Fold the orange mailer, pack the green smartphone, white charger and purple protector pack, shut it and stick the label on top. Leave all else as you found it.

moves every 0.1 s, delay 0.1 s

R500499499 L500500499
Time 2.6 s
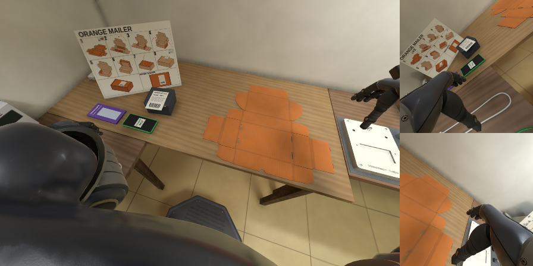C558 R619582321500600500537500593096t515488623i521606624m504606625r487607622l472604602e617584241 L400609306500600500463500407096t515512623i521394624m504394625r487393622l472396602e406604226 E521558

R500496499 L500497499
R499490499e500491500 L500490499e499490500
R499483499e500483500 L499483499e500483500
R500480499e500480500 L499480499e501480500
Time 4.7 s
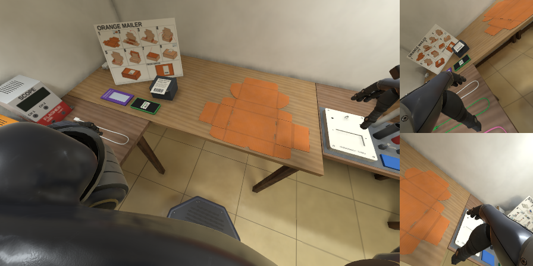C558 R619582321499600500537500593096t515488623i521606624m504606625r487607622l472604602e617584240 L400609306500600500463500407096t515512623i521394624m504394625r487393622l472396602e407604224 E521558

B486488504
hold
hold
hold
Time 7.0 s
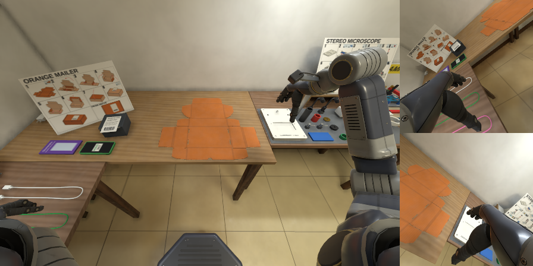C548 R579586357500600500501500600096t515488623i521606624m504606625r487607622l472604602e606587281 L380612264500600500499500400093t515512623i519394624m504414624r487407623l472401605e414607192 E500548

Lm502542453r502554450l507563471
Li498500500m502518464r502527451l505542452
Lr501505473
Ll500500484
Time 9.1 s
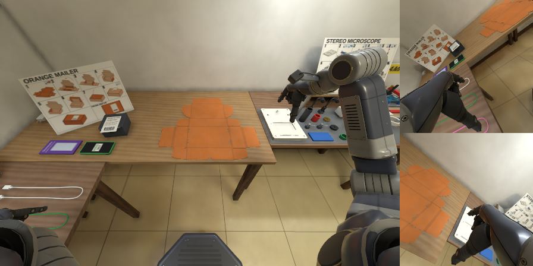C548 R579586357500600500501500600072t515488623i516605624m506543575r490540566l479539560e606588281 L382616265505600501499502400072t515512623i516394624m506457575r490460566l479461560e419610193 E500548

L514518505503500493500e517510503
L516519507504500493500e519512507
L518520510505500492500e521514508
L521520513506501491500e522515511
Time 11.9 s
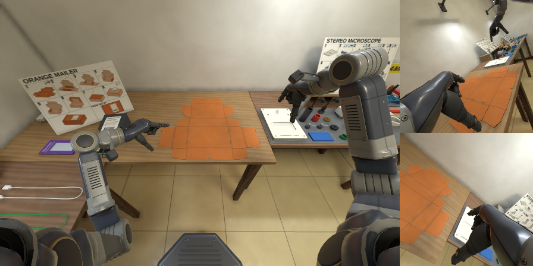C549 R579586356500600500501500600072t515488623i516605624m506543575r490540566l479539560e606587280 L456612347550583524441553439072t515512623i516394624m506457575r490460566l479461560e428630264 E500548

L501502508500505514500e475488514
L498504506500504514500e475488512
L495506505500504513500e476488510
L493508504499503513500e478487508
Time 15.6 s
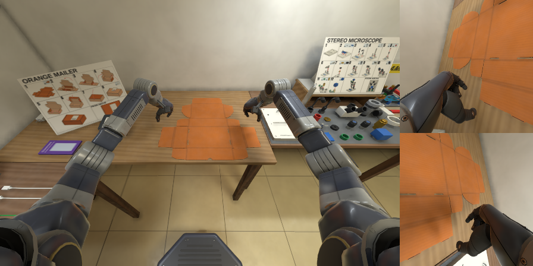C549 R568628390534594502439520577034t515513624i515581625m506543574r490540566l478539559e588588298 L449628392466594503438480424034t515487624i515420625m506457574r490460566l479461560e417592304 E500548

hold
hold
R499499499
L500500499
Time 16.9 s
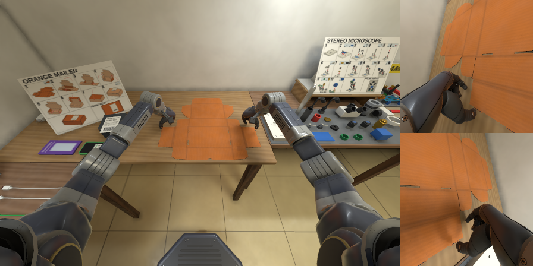C549 R568643390534594502439520577034t515513624i515581625m506543574r490540566l478539559e586594295 L450643392466594503438480424034t515487624i515419625m506457574r490460566l479461560e420597302 E500548

R501504499 L500505498
hold
hold
R499499499
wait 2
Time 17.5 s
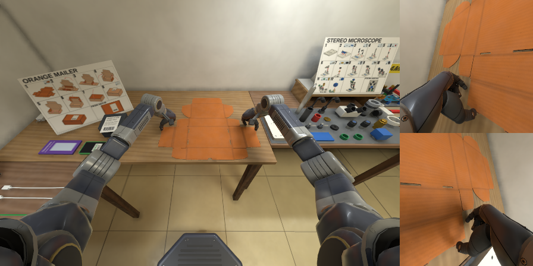C549 R569644390534594502440520577034t515513624i515581625m506543574r490540566l478539559e586594295 L451644392466594503438480424034t515487624i515420625m506457574r490460566l479461560e420598301 E500548

R499499498 Li500499500
hold
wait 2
R500501499
R500502499
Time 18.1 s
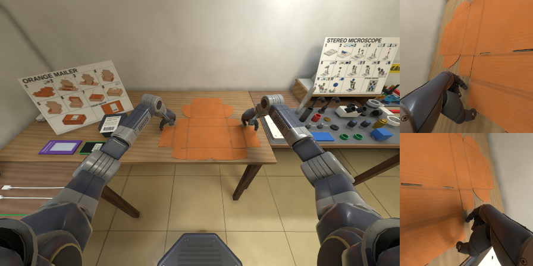C549 R569644390534594502440520577034t515513624i515581625m506543574r490540566l478539559e586595295 L451644392466594503438480424034t515487624i515420625m506457574r490460566l479461560e420598301 E500548

R500502499
hold
hold
R500500492 L499501493
R499499484 L499502486e492505493
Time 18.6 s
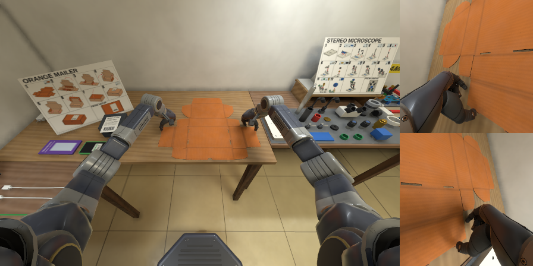C549 R569645390534594503440520577034t515513624i515581625m506543574r490540566l478539559e587596294 L451644392466594503438480424034t515487624i515419625m506457574r490460566l479461560e419599301 E500548

R495499475 L496502476i501500501
R492500469 L492502468
R491500467 L490502465
R491500466 L489503465i502502500
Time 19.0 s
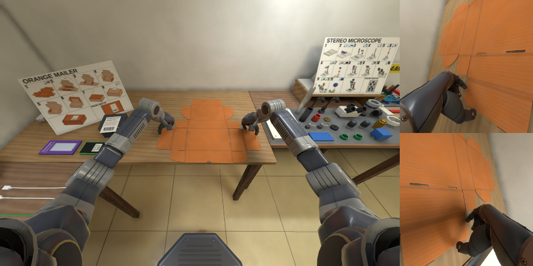C549 R566645377534594503440519577035t515513624i515581625m506543574r490540566l478539559e591602285 L448644380467594504438481424036t515487624i514417626m506457574r490460566l479461560e412606292 E500548

R491500466 L489503466i502503500
R491501467e506512480 L490503465
R491500468 L491503466i501503500
R492500470 L491503468i501503500e492510478
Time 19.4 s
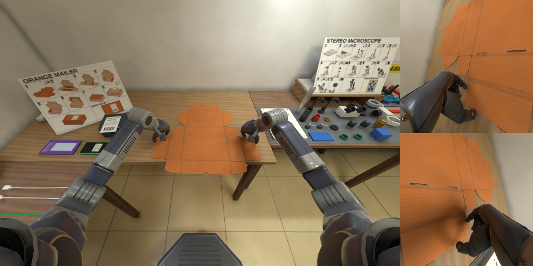C548 R562644363534594503440519577035t515513624i515581625m506543574r490540566l478539559e594609275 L444644366467594505438482424035t515487624i515418626m506457574r490460566l479461560e408613281 E500548

R495501476 L494503474498501501500i501503500
R498500483i501499500 L497502482
R500500491 L499502490i501503500
R501501497499501500500
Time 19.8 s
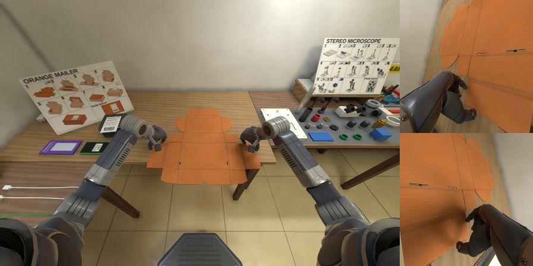C548 R560645356534594503440519577035t515513624i515582625m506543574r490540566l478539559e594612270 L442645359466594504437481425034t515487624i515419625m506457574r490460566l479461560e406616275 E500548

hold
Ri500498501
R500499500 L499500497499499500500t500504500i501497500
R500490502 L499490496498498497500t500511500i501489500
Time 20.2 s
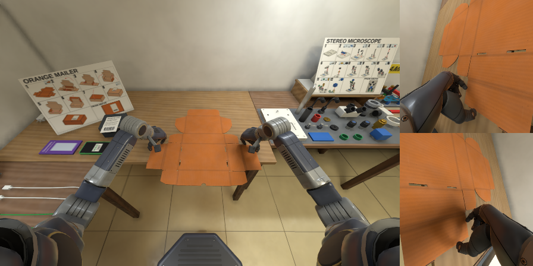C548 R560644356533594502440519578035t515513624i515581626m506543574r490540566l478539559e594612270 L443645358467594504437481424035t515488624i515419625m506457574r490460566l479461560e406616275 E500548

R500481504i501498500 L500480495498496493500i501487500
R498476504501500503500i500500499 L500483491498493489500i500491500
R495475503502501506500 L500493485497491486500i499497500
R493476503502502507500 L499499482497491485500i499501500
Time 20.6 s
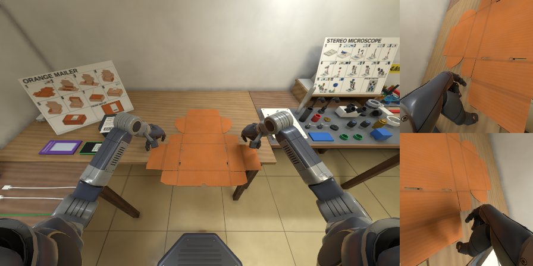C549 R560637357531595503440517578034t515513624i515580625m506543574r490540566l478539559e595609273 L443639355479598499441486420051t515498624i516407625m506457574r490460566l479461560e406617272 E500548

R493478504502503508500 L500500482497491484500i499501500
R494478505503503508500 L500500483497490484500
R493478504503502508500e502494505 L500501482497490484500
R493478504503502508500 L500501482497491484500
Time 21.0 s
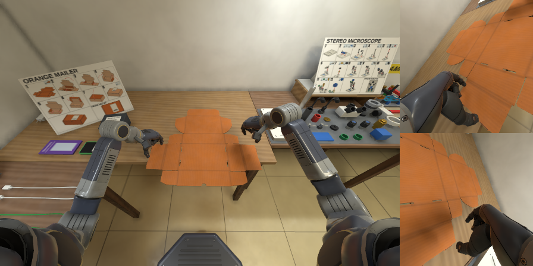C549 R556626360518598506442506581034t515513624i515580625m506543574r490540566l478539559e595607275 L444640346506599492453496412051t515498624i515408625m506457574r490460566l479461560e411624262 E500548

R494479503502502507500 L500500483498492486500
R496487502501502505500 L500500489498495491500
R498496500501501502500 L500500496499498497500
hold
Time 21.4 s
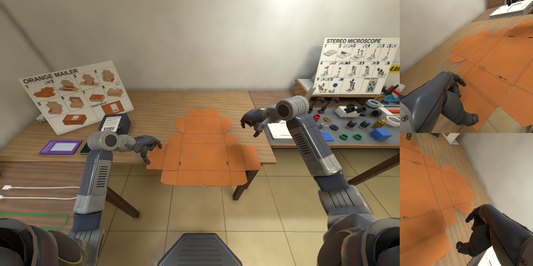C548 R554620361511599508444500583034t515513624i515580625m506543574r490540566l478539559e595606277 L445640342521597491460500408051t515498624i515408625m506457574r490460566l479461560e415627256 E500548

hold
hold
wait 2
R501500499 L499499498
hold
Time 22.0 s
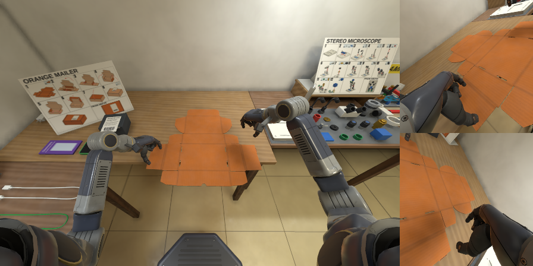C549 R554621361511599508443500583034t515513624i515580625m506543574r490540566l478539559e595606276 L445640342521597491460500408051t515498624i515408625m506457574r490460566l479461560e415627256 E500548

hold
hold
Rt505502501i500504500m500500501
Rt529516499i501520498m499499515r500499505l500500501
Rt550539487i505541489m498529545r499507532l500500514
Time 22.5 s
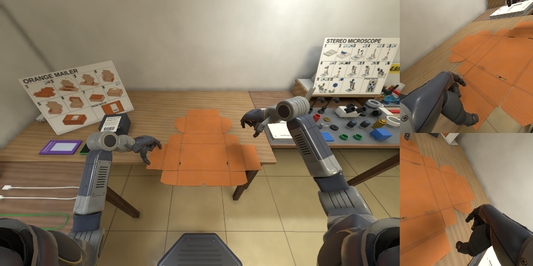C549 R554621361511599508444500583032t532520625i516593625m506542584r490539570l478538560e595606276 L444640342521597491460500408051t515498624i515408625m506457574r490460566l479461560e415627256 E500548

Rt549560469i509551478m497582544r494547553l492523541
Rt521569456i508537479m499602514r494592534l482566536
Rt491557461i507519486m500577486r494592502l481580510
Rt484533476i504509492l485559487
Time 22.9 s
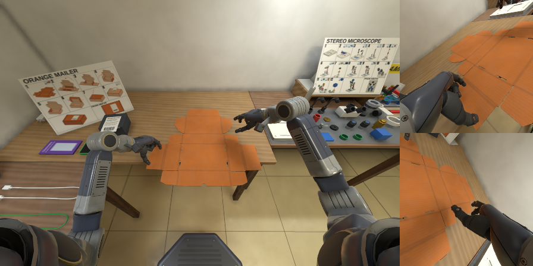C549 R554621361511599508444500583034t569590583i524637603m504640614r484621615l463596602e595606276 L444640342521597491460500408051t515498624i515408625m506457574r490460566l479461560e415627256 E500548

Rt495510490i502502498m501507494r499518488l495521488
Rt498501500i499485509m500492505r500500499l497505496
Rt502497503i497460513m500468513r501480510l501493505
Rt503496504i497451505m500448507r503457510l506474510
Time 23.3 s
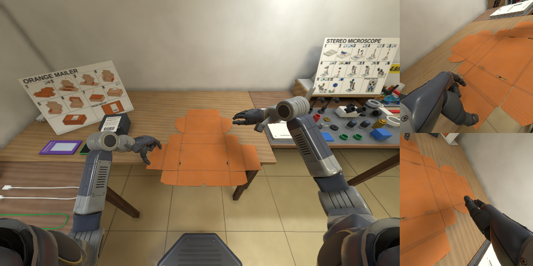C549 R554621361511599508444500583004t561600577i524612613m504626619r484626611l458614593e595606276 L444640342521597491460500408051t515498624i515408625m506457574r490460566l479461560e415627256 E500548

Rt504495504i498459495m501450497r503450500l510458505
Ri499480494m501471493r502461492l508462496
Ri500492497m500490496l504477492
Ri500497498m500496497
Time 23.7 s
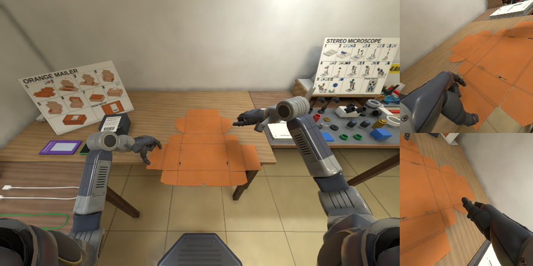C549 R554621361511599508444500583000t564596580i523582607m505586613r486579606l467570592e595606276 L444640342521597491460500408051t515498624i515408625m506457574r490460566l479461560e415627256 E500548

hold
R497492508501501503500 L500505499
R493478523503504507500l500499500 L501515499
R488470533504506511500 L501519499
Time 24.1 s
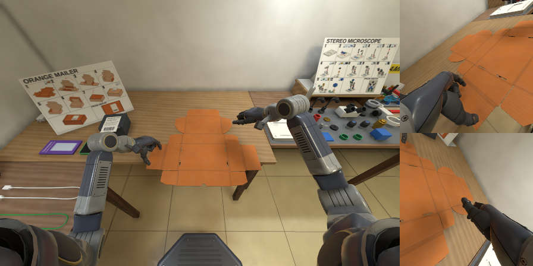C548 R553617366506599510446495584000t564596580i523580605m505584611r486578606l468569591e594604280 L445643342521597491460500408051t515498624i515408625m506457574r490460566l479461560e416628255 E500548

R485470536504507512500 L500514500
R481473537505507511500 L500508498504500500500
R477477537505505509500e487484525 L500503496510500500500
R472482536505504507500e485484524 L500503495514500500500
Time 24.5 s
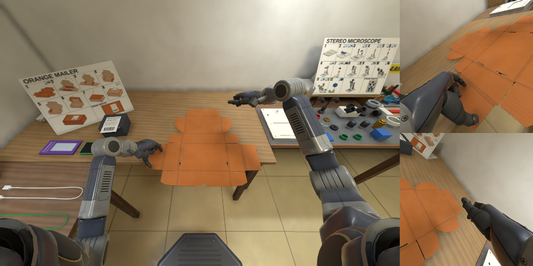C548 R544605383491598516456482588000t564596580i523580605m505584611r486578606l468569591e589597291 L445646342521598498460506409052t515499624i515408625m506457574r490460566l479461560e421631251 E500548

R469486536506503506500 L500503495516500500500
R467488537506502505500 L500503495517500499500
R467490537505502505500 L500503495517500499500t500499501
R466491536505503505500 L500504495516500500500
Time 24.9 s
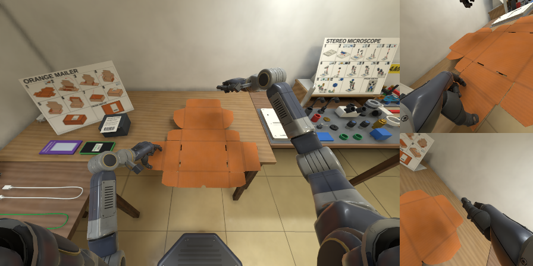C548 R530599400483596523461472588000t564596580i523580605m505584611r486578606l468569591e579591302 L445645341522595521460529413052t515499624i515408625m506457574r490460566l479461560e438634240 E500548

R466491536506503505500 L500504496516500500500
R466491536506502505500 L500504496516500499500
R466491536505502505500 L500504496516500499500i500501500e544494493
R474493528504502504500 L499504498513499500500t500495500i500506500m500500499r500500499l500499499
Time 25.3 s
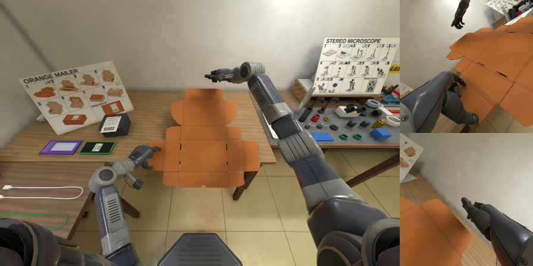C548 R514595418476592530467463587000t564596580i523580605m505584611r486578606l468569591e565583311 L445644339522586545460550423051t515499625i515408625m506457574r490460566l479461560e457633235 E500548

R488496513 Lt500491501i500510501m500500497r500500497l500500498
R498500502502501500500 L500504501502500500500t500488500i500512500l501500497
Lt500491500i500507500m500500497r500500497l501500497
R501501500 Lt499493500i500501500m500500497r500500497
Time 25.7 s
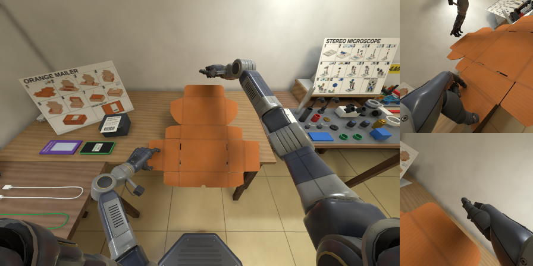C548 R512594420476591532468461586000t564596580i523580605m505584611r486578606l468569591e561581312 L444644339521585548460552425046t516497625i515416626m506457571r490460563l479461556e461632235 E500548

Lt499496500i500497500m500500497r500500497l500500498
Lt499497500i500496500m500500497r500499498l500499498
R500500502 Lt499498500l500499499
Li499495500m500500501r500499501l500499501
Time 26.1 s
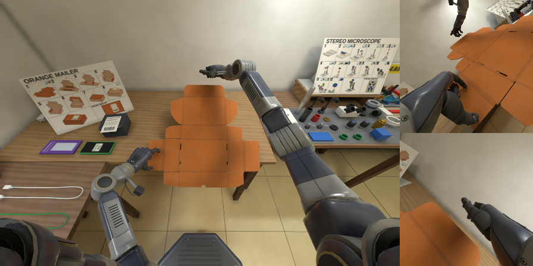C548 R512594420476591532468461586000t564596580i523580605m505584611r486578606l468569591e561581312 L444644339521585548460552425047t516498624i515415626m506457568r490459560l479460554e461632235 E500548

Lt499499500m500500502l500500502
Lm500500503r500500502
Li500496500r500501502l500501502
R500503500 Lm500500502
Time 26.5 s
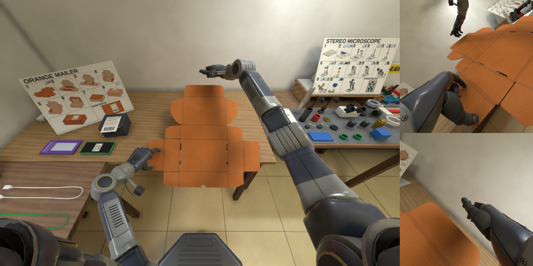C548 R512594420476591533468461586000t564596580i523580605m505584611r486578606l468569591e561580312 L445644339521585548460552425049t516498624i515412626m506457571r490460563l479461557e461632235 E500548

R500518500 Lr500500502
R501532499
R501531494 Lm500500501l500500501
R500520489e510516492
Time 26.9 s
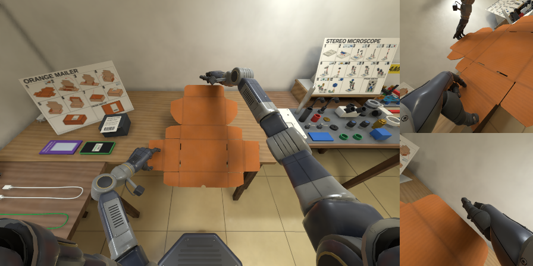C548 R513606419476591532468461586000t564596580i523580605m505584611r486578606l468569591e561586310 L445644339521585548460552425049t516498624i515411626m506457572r490459564l478461558e461632235 E500548

R499513486 Lt499499501
R500507484
R500494481
R500483479
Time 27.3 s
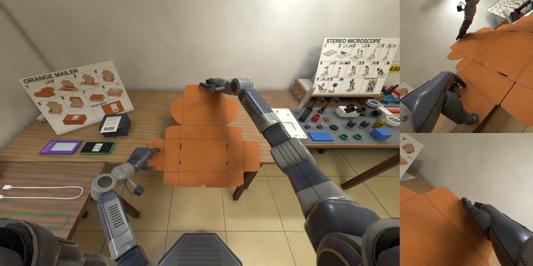C548 R513606411476591533468460586000t564596580i523581605m505584611r486578606l468569591e567592306 L445644339521585548460552425049t515498625i515412626m506457572r490459564l478461558e461632235 E500548

R499486485 L500506504496500499500t500497500i500499500
R498495494 L500508506491501499500t500495500i500502500m500500499r500500499l501500499
R498500498 L501510508487501500500t500494500m500500497r500500497l501499498
R497501497i501499500 L501512509484500500500t500495500i500501500
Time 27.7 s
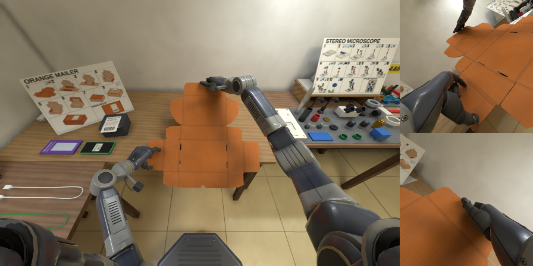C548 R512603409476591533469461586000t564596580i523581605m505584611r486578606l468569591e568593306 L444645341522591535460541418050t516499624i516412626m506457570r490459563l479460557e451634237 E500548

R498502496 L501514508482500500500t500496500l500499498
R498502495 L501516507482500500500i500499500
R497503493 L501518507481500499500t499497501i499499500l500501500
R497503492 L501520506481500499500i499498500m500500501r500500501l500501501
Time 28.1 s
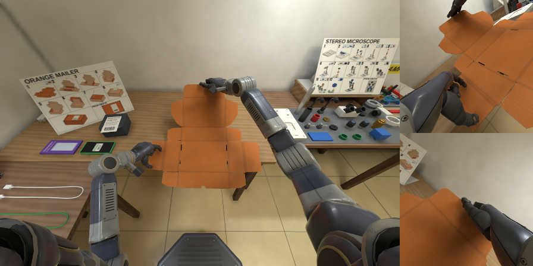C548 R512604406476591533469461586000t564596580i523581605m505584611r486578606l468569591e569595305 L444645343521597511460519410050t515499624i516412626m506457569r490459562l479460556e429633244 E500548

R497504492 L501522505481501500500t500498501
R496502488 L501524503482501500500m500500502r500500502l500500501
R495493475 L501523501488500500500l500500501
R493482462e512509489 L501522499t499498500m500500502
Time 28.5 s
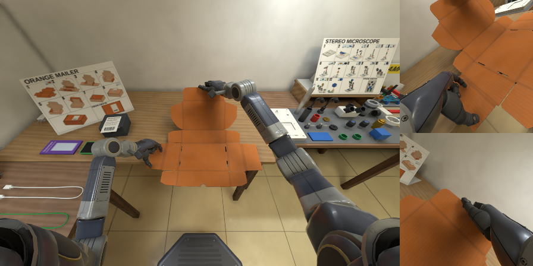C548 R510603399476591533469461586000t564596580i523581605m505584611r486578606l468569591e571599301 L444646343520598493460501409050t516500624i516413626m506457571r491459563l478461557e416629255 E500548

R492478455e512507490 Ll501500501e505503493
R492478453499500500500i500499500e509506492 Li499496500r500500501
R492481453496500500500
R492484453494499499500
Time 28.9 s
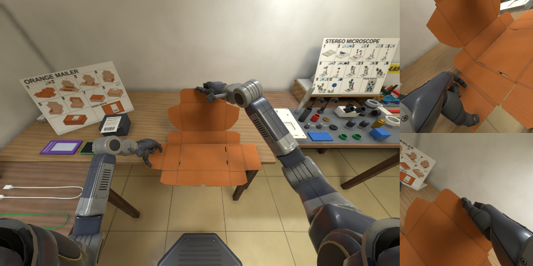C548 R507593376475592531469463587000t564596580i523581605m505584611r486578606l468569591e575603297 L444646344520598492460501408050t516500624i516412626m506457572r491459564l479461558e415628255 E500548

R492488452491499499500
R492492451489500500500
R492496451488500500500e501495504 Ll500500501
R492499454488499499500e500495504
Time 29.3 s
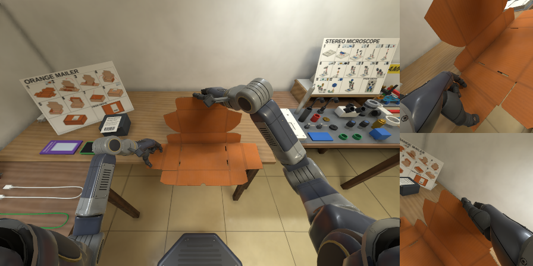C548 R504589353475595517469476592000t564596580i523580605m505584611r486578606l468569591e576602297 L444646344520598492460501408050t516499624i516412626m506457572r491459564l479461558e415628255 E500548

R495501472492499499500e499496503
hold
L501521498498500499500
R498500502
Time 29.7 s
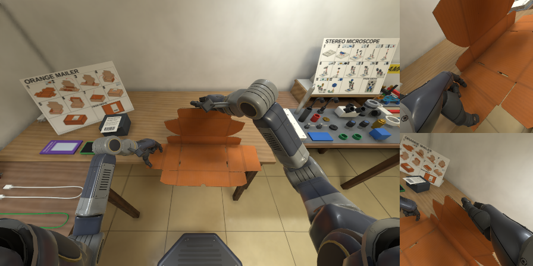C548 R503590348475596512469480593000t564596580i523580605m505584611r486578606l468568591e576602298 L444646344520598492460501408050t516499624i516412626m506457572r491459565l479461559e414628255 E500548

R498501500498499500500
R497506489493497501500i500499499
R497513479487494502500
R497521477485492503500
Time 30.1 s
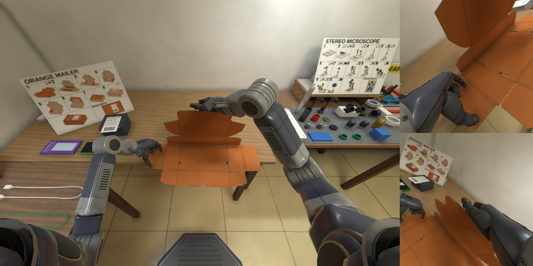C548 R503592343473596501465489593000t564596580i523580604m505584611r486578606l468568591e575603297 L444646344520598492460501408050t516499624i516412626m506457572r491459565l479461559e414628255 E500548

R497528480485491504500
R496535485486491504500
R496541490487492504500i499500501
R496547496492494504500
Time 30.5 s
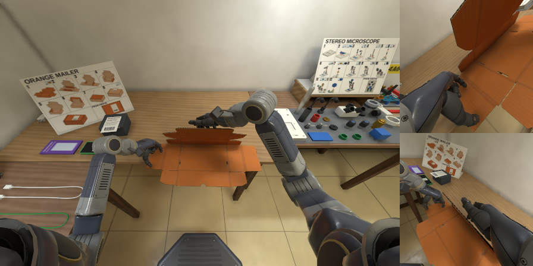C548 R501607334468592478453505588000t564596580i523580604m505584611r486578606l468568591e574612289 L444646344520598492460501408050t516499624i516412626m506457572r491459565l479461559e414628255 E500548

R496549503497495503500e498524470
R497549509502497501500e497520472
R498548515506499500500e495519473
R499547520509500500500i501500500
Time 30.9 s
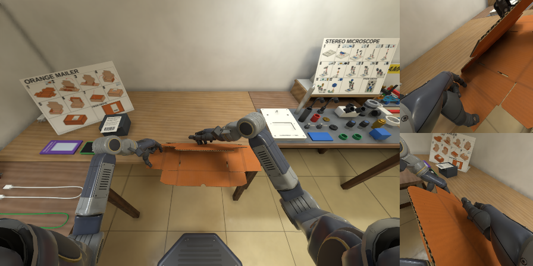C548 R500627337467592478448502586000t564596580i522580605m505584610r486578606l468568591e572622276 L444646344520598492460501408050t516499624i516412626m506457572r491459565l479461559e414628255 E500548

R500544522510500499500
R500534515509500499500m500500501
R499526504507500499500m499500502
R499523497505500499500m499499503
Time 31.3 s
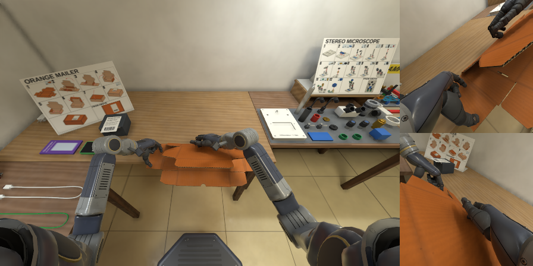C548 R501640344466594494449487585000t564596580i524581603m505586608r486578606l468568591e569627267 L444646344520598492460500408050t516499624i516412626m506457572r491459565l479461559e414628256 E500548

R498523494503500498500i499500501m499499504
R498521494i499499502m499498505
Ri499499503m499497505
R498519496i499498503m499496505r501499501
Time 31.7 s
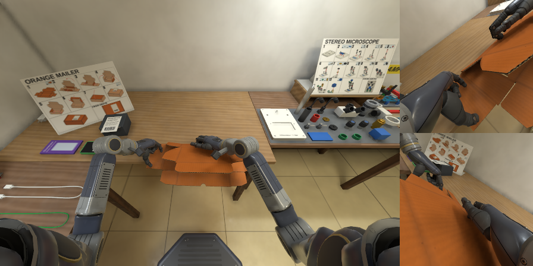C548 R501641344465594499450482584000t564596580i523582603m504588609r486579606l468568591e567630262 L444646344520598492460500408050t516498624i516411626m506457572r491459565l479461559e414628256 E500548

Ri499498503m500495505
Rm500494505
R497519497i499497503m500493505r500498500
R497521496m500492504r500498500
